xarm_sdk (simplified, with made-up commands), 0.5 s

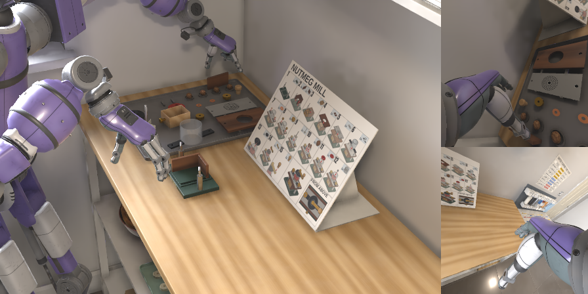R 457 -154 311, 0 0 -100, 100 0 0, 96, tips 15 -12 123, 21 106 124, 4 106 125, -13 107 122. L 310 723 109, -3 20 -98, -99 -13 0, 67, tips 15 10 124, 15 -102 125, 6 -44 74, -10 -40 66. Base. Camera 1050 -1220 1120, -31 79 -54, 93 36 0
right.set_servo_cartesian([457.0, -154.5, 311.4, -179.9, 0.0, 90.0])
right.set_gripper_position(850)
right.move_thumb(14.9, -12.0, 123.1)
right.move_index(21.1, 105.6, 124.2)
right.move_middle(4.0, 106.3, 125.3)
right.move_ring(-12.5, 106.7, 121.6)
left.set_servo_cartesian([309.9, 723.1, 109.3, 179.8, 11.6, -82.5])
left.set_gripper_position(596)
left.move_thumb(15.0, 9.6, 123.6)
left.move_index(14.8, -101.6, 125.0)
left.move_middle(6.2, -43.7, 74.2)
left.move_ring(-10.0, -40.1, 65.5)
base.move(0.0, 0.0, 0.0)

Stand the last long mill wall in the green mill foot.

right.set_servo_cartesian([457.2, -154.4, 312.0, -180.0, 0.0, 90.0])
left.set_servo_cartesian([292.0, 753.9, 100.3, 179.7, 11.8, -54.7])
left.set_gripper_position(597)
left.move_thumb(15.2, 9.6, 123.6)
left.move_index(14.8, -103.5, 124.4)
left.move_middle(6.2, -43.8, 73.7)
left.move_ring(-9.9, -40.1, 65.6)
base.move(0.0, -0.1, 0.0)
